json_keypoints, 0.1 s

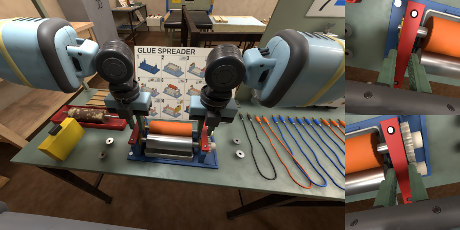R 453 -69 110, 1 -1 -100, -1 -100 1, 19. L 453 151 111, 0 0 -100, -1 -100 0, 19. Base. Head 6 46. Camera 206 8 428, 69 7 -72, 10 -100 0
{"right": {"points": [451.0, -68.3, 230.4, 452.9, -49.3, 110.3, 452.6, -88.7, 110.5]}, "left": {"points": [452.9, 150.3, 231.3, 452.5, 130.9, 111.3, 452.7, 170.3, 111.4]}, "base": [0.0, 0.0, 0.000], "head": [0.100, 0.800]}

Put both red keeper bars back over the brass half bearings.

{"right": {"points": [451.1, -68.3, 225.3, 453.0, -58.9, 105.3, 452.8, -79.1, 105.4]}, "left": {"points": [451.9, 150.2, 226.8, 451.6, 140.5, 106.8, 451.7, 160.5, 106.9]}}
